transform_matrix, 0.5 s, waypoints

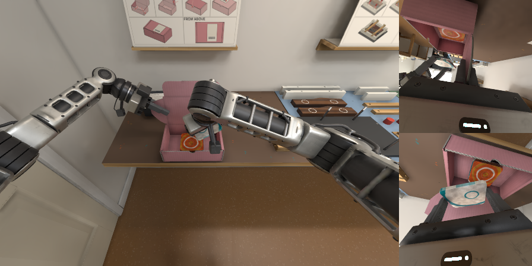R 470 -20 139, 54 -3 -84, -36 89 -26, 89. L 555 124 133, 1 -82 -57, 100 1 1, 3. Base. Head 0 47. Camera 120 0 481, 68 0 -73, 0 -100 0
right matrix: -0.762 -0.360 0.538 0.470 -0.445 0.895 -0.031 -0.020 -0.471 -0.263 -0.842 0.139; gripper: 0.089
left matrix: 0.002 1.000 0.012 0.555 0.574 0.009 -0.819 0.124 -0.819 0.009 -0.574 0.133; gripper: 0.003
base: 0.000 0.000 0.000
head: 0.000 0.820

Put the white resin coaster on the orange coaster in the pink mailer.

right matrix: -0.867 -0.012 0.498 0.481 -0.011 1.000 0.004 0.028 -0.498 -0.002 -0.867 0.084; gripper: 0.079
left matrix: 0.003 1.000 0.012 0.555 0.574 0.008 -0.819 0.124 -0.819 0.009 -0.574 0.132; gripper: 0.000
head: -0.002 0.819
